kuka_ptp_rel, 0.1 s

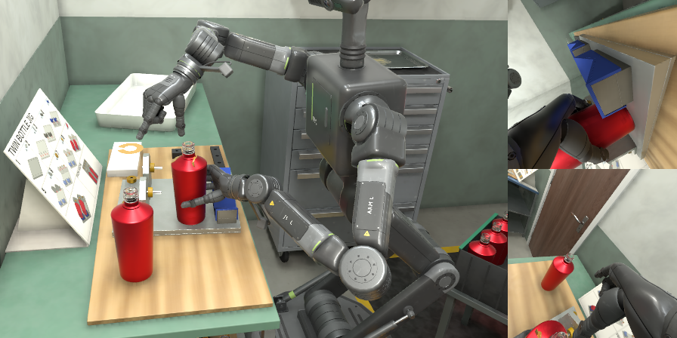R joints 109 14 -84 95 66 -67 55, 512 106 286, 17 12 -98, 81 54 21, 72, tips 15 -12 123, 15 106 124, 6 44 74, -10 40 66, -22 39 59. L joints 26 47 -46 132 21 -33 -52, 451 74 97, 95 -13 -30, 14 99 3, 70, tips 16 -3 125, 21 -90 128, 5 -86 126, -12 -88 122, -28 -101 104. Torso joints 248. Base. Camera 554 1194 762, -21 -86 -46, -98 21 5

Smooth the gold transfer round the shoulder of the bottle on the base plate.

R: PTP_REL {A1 0.08, A2 0.75, A3 -0.05, A4 0.34, A5 -0.34, A6 -0.82, A7 0.90}
R: GRIP(71.8)
L: GRIP(54.9)
L: SET_ring({ring_x 0.0, ring_y -2.1, ring_z 0.0})
